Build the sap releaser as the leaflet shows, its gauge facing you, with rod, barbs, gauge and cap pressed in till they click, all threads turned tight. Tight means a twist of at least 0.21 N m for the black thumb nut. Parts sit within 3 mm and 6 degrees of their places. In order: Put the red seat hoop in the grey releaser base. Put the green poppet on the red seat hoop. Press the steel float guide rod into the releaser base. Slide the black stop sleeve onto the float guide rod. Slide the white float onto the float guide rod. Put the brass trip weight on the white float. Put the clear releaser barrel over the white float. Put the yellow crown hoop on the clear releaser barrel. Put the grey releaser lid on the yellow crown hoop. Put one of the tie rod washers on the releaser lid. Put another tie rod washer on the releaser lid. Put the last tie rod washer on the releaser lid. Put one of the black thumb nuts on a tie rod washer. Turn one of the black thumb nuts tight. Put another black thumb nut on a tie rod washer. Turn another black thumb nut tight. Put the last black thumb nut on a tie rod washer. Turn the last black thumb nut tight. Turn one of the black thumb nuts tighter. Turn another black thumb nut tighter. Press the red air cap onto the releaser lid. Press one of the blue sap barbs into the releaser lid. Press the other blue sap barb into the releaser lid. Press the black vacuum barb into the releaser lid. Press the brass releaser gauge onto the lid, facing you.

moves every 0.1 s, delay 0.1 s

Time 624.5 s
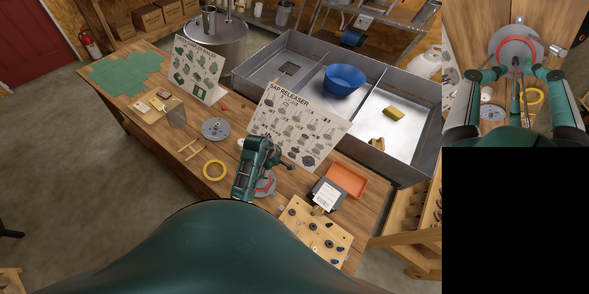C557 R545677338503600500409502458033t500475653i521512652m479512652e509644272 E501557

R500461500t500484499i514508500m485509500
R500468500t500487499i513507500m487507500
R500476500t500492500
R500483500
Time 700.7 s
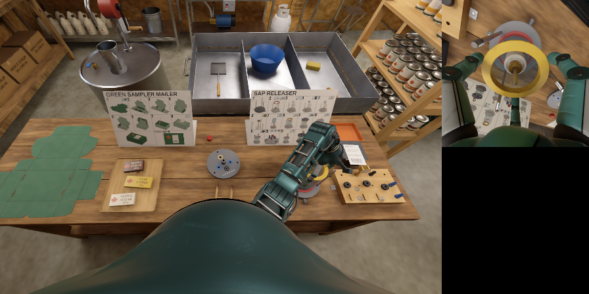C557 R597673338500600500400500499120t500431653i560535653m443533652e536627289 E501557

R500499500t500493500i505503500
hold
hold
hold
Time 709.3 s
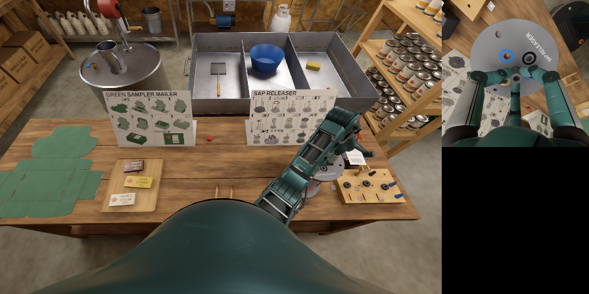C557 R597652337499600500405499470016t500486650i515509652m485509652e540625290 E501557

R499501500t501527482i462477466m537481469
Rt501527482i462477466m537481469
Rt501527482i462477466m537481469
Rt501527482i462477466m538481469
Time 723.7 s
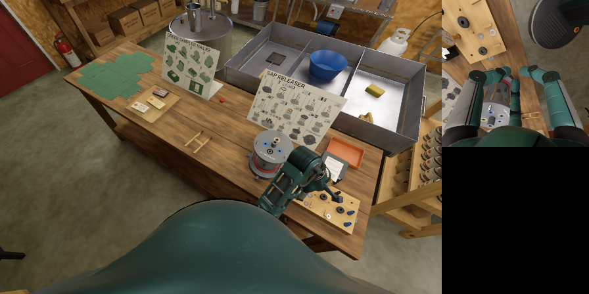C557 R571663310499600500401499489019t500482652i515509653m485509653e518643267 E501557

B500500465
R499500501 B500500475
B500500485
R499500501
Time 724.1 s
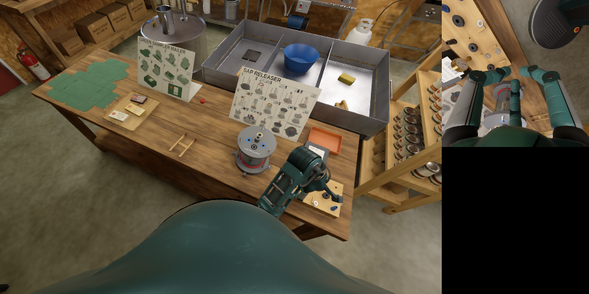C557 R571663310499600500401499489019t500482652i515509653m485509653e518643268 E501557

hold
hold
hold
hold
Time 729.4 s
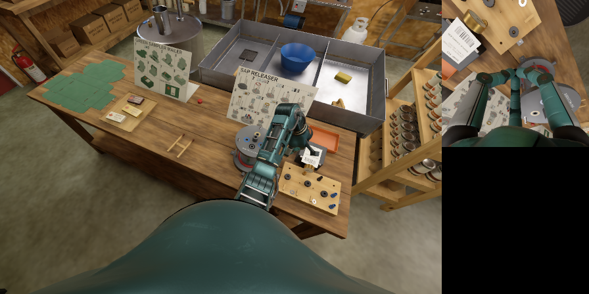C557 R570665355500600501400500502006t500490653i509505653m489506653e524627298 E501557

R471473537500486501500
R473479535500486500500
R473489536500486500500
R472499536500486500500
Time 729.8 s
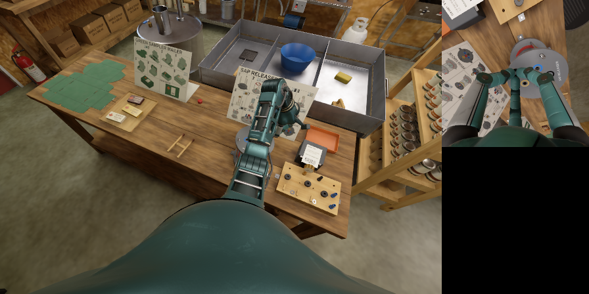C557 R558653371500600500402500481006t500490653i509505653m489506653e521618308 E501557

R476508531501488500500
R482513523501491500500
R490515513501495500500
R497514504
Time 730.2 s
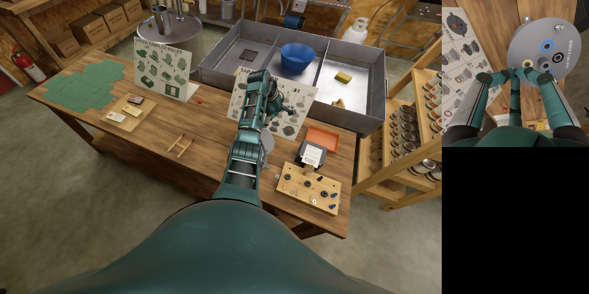C557 R547656384500600500407500463006t500490653i509505653m489506653e516612315 E501557

R500509500
hold
hold
hold
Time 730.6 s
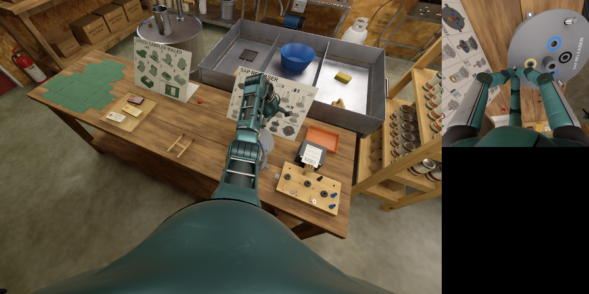C557 R546659385500600500407500462006t500490653i509505653m489506653e515612315 E501557

R499502501
R500503501
R500501501
R500500500
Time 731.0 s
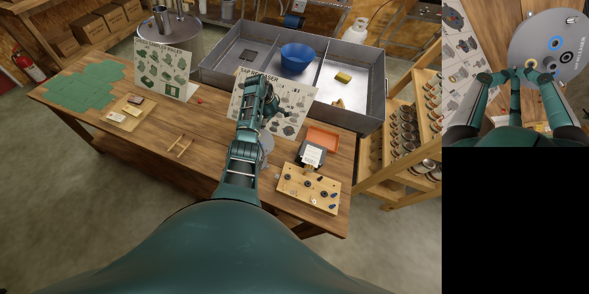C557 R546660385500600500407500462006t500490653i509505653m489506653e515612315 E501557

R500502500
R500504500
R500504500499500500500
R500504500
R500504500
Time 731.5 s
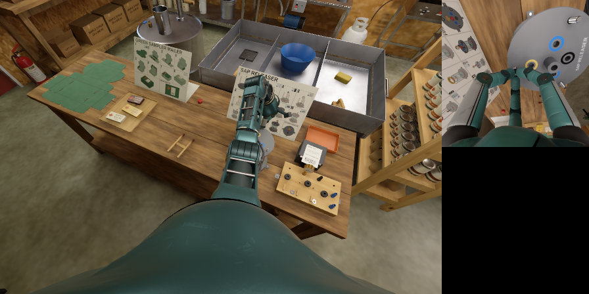C557 R546661385500600500407500462006t500490653i509505653m489506653e516612315 E501557

R500504500
hold
hold
hold
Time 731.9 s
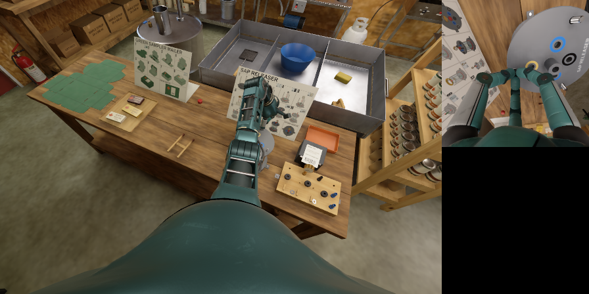C557 R546663385500600500407500462006t500490653i509505653m489506653e515612315 E501557

R500504500
R500508500
R500509500
R500508500
hold
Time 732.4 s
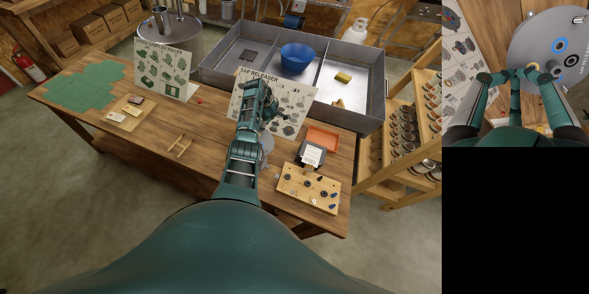C557 R546665386500600500407500462006t500490652i509505653m489506653e515612315 E501557

hold
hold
Rm522487485
Rt500509493i485492489m516491489
Rt500497498i499499496m502499496
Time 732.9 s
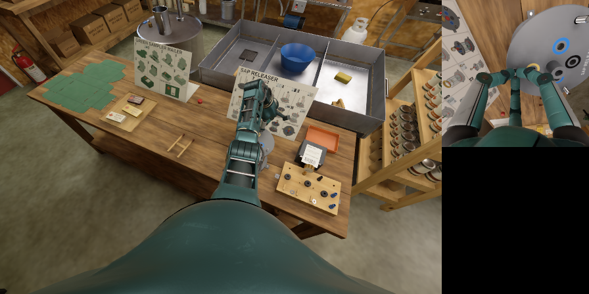C557 R547666386500600500407500462006t500490652i509505653m489506653e516612315 E501557

Rt500489500i509505499m493504499
Rt500487502i510506500m491505500
Ri510506501m491505501
Rt500497501i504503501m496502501
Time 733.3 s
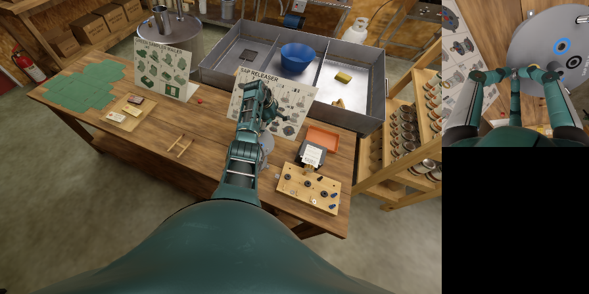C557 R546666385500600499407500462020t500480652i515509652m485509652e515612314 E501557

hold
hold
hold
hold
R500495500e500495500
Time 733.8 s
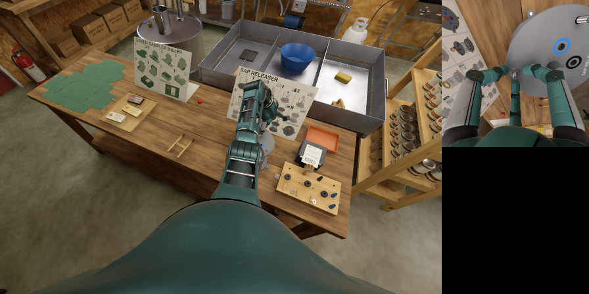C557 R546666385500600500407500462029t500477653i520511653m481511653e515612315 E501557

R500486500e500487500
R499480500e500481500
R499479500e500479500
R500483500e500481500
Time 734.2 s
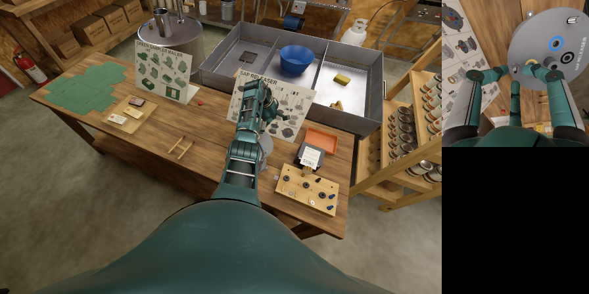C557 R546666385500600500407500462029t500477653i520511653m481511653e515614315 E501557

R500490500e501488499
hold
hold
hold
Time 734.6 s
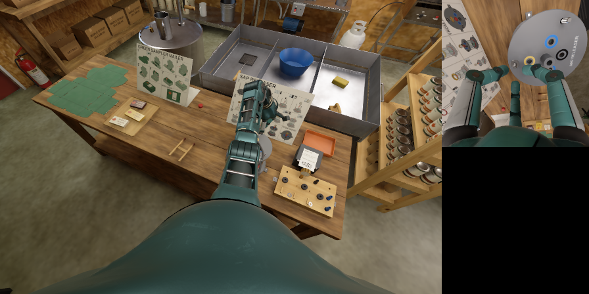C557 R546666385500600500407500462029t500477653i520511653m481511653e515612315 E501557

hold
R500496500t500502500i499499500m502499500
R500494500t500503499i498499499m503498499
R500496500t500508497i491495496m509495496
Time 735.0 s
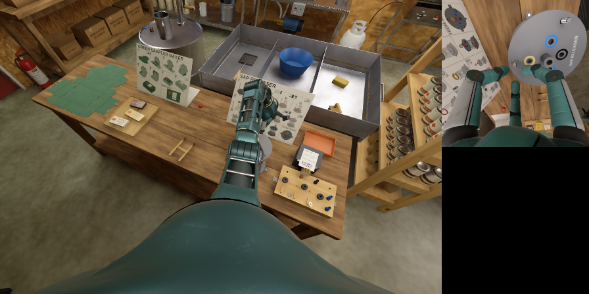C557 R546665385500600500407500462027t500479653i519511653m481511653e515612315 E501557

Rt500502499i498499499m502499499
Rt500505498i493496497m507496497
Rt500498502i502501502m498501502
Rt500502499i498499499m502499499 B499500499
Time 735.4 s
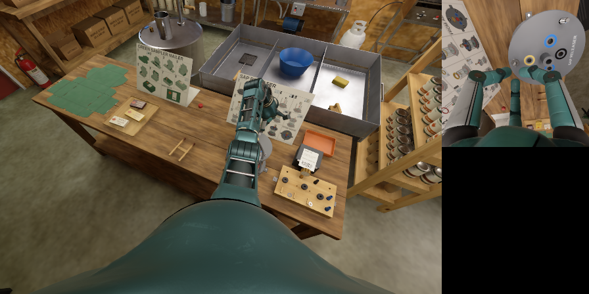C557 R546665385500600500407500462013t500484651i513508650m488507650e515612315 E501557

Rt500498501i503502502m496502502 B491500492
B476500480
R501498497i502501502 B461501467
R502495493t500499501 B451502459
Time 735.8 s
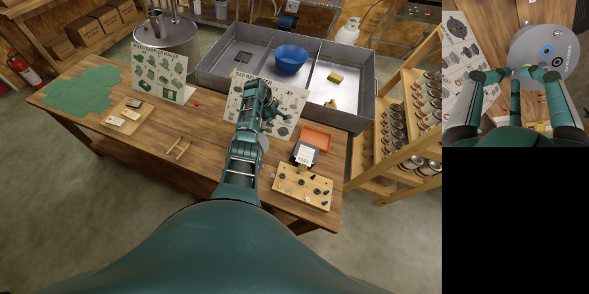C558 R546666384500600499407500462019t500482652i516509652m485509652e515612314 E501557

B450502458
B455502464
B468501474
B484500488
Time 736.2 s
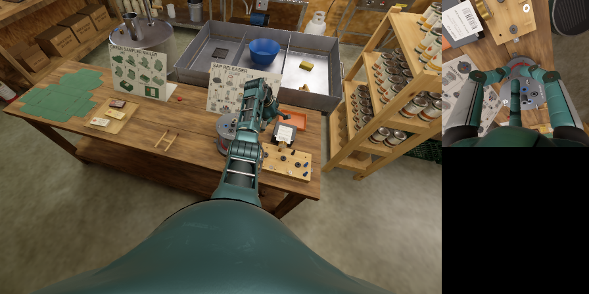C557 R546664387500600500407500462020t500482653i516509653m484509652e514612320 E501557

R497505508 B503500493
B519500486
B534499474
B546499463
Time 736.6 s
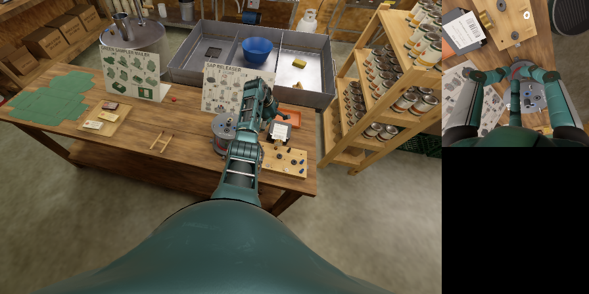C557 R547664386500600500407500462020t500482653i516509653m484509652e515612314 E501557

R503501502 B554498456
B558498451
B559497452
B555498456
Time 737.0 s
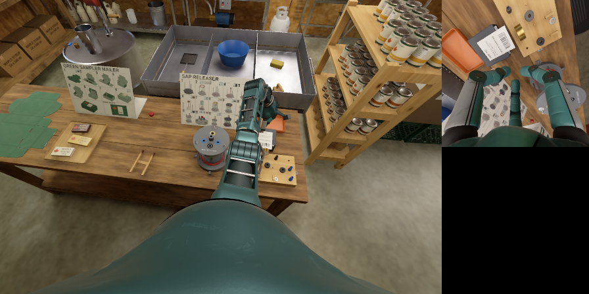C557 R547665385500600500407500462020t500482653i516509653m484509652e514612311 E501557

B546498463
B533499473
B519499485
R498497495
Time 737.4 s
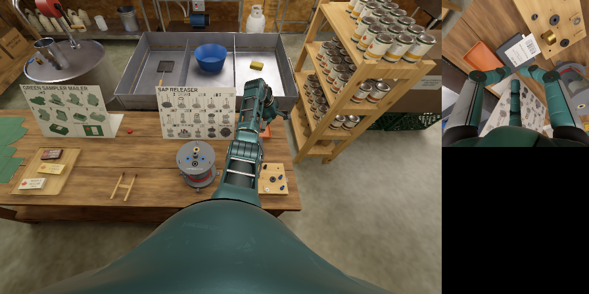C557 R546665384500600499407499462020t500482653i516509653m484509652e515612312 E501557

hold
hold
hold
hold
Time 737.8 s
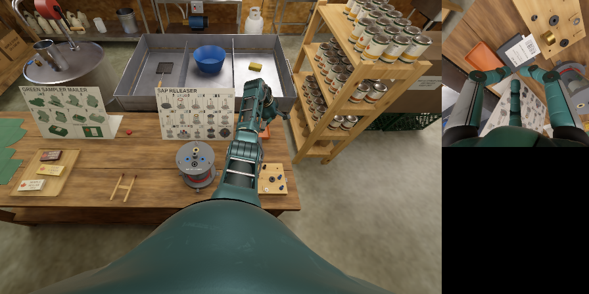C557 R546664386500600500407500462020t500482653i516509653m484509652e516612316 E501557

hold
hold
hold
hold
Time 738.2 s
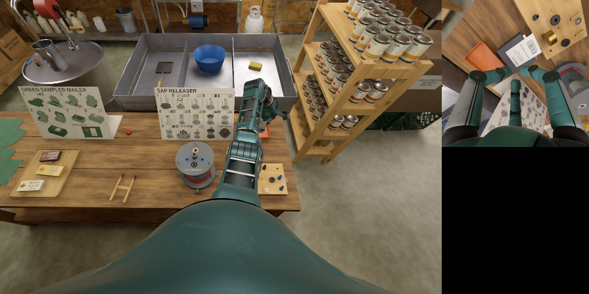C557 R546665385500600499407500462020t500482653i516509653m484509652e515612314 E501557

hold
R502505494500504501500
R504510486500510503500
R506515476500515505500
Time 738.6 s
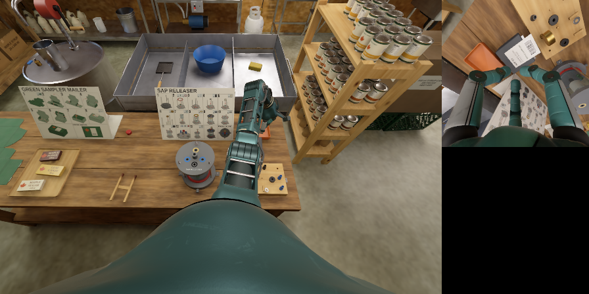C557 R547666383499600500406499466020t500482653i516509653m484509652e516613314 E501557

R507518469500519506500
R509522463499523507500
R510524460498525507500
R510526458497526508500
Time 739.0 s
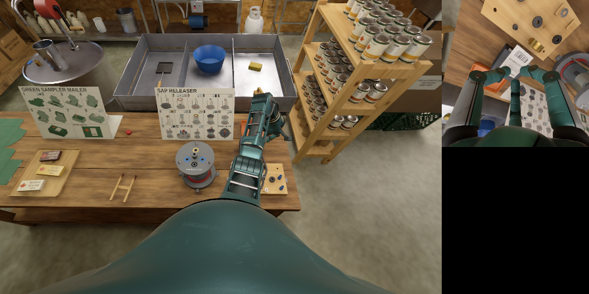C557 R550674370490599501401490496020t500482653i516509653m484509652e518621307 E501557

R510526458496526508500
R510526458495526508500
R510525458494525508500
R510525458494525508500
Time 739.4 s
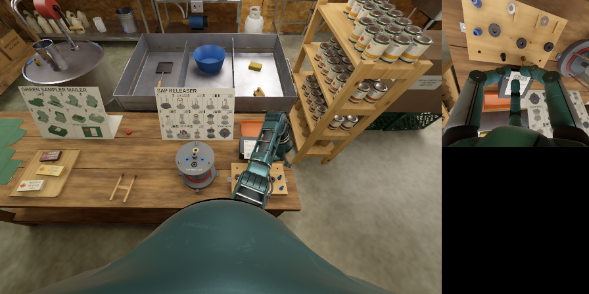C557 R554686351478598502409479535020t500482653i516509653m484509652e522628297 E501557

R510525458493525508500
R509524461493523508500
R508521466493520507500
R506519472494516506500
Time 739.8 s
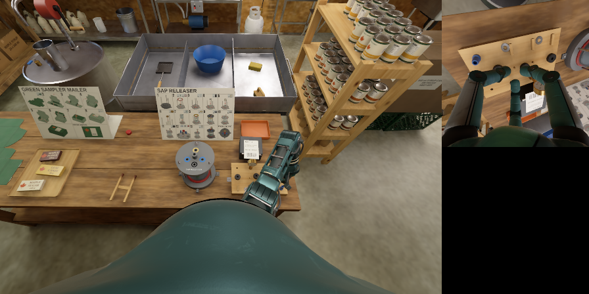C557 R557696334467594503430474567020t500482653i516509653m484509652e527631290 E501557

R505517478495513504500
R503516487497508502500
R502513496
R501507500
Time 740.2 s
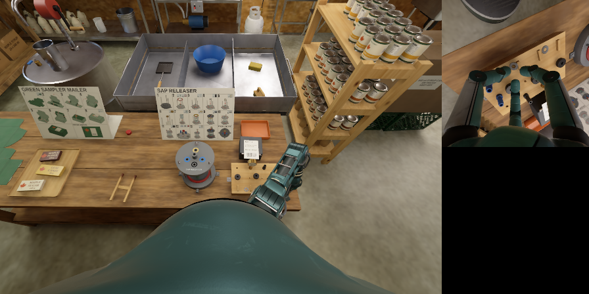C557 R559703326463593503443475578020t500482653i516509653m484509652e531631287 E501557

R500503500
hold
hold
R497505503498500500500
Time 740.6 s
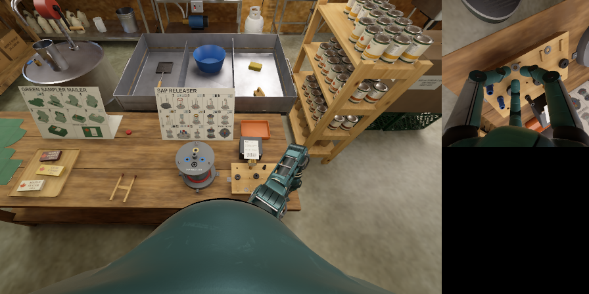C557 R559705326463593503443475578020t500482653i516509653m484509652e531631288 E501557

R494510505496500500500
R494513505
R495514502
R495512500
